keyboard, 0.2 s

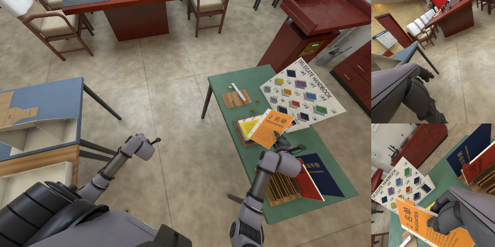R 491 655 215, -6 33 94, 81 56 -15, 1, tips 15 37 124, 21 54 125, 5 52 124, -11 50 121, -28 49 109. L -249 803 207, 4 100 5, 72 1 -69, 96, tips 15 12 123, 26 -105 124, 5 -106 125, -16 -106 122, -40 -102 103. Base. Camera 878, 0 92 39, 100 0 0

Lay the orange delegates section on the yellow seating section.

R> f26 w17 i5 e7 j10 x1 middle 0 1 1
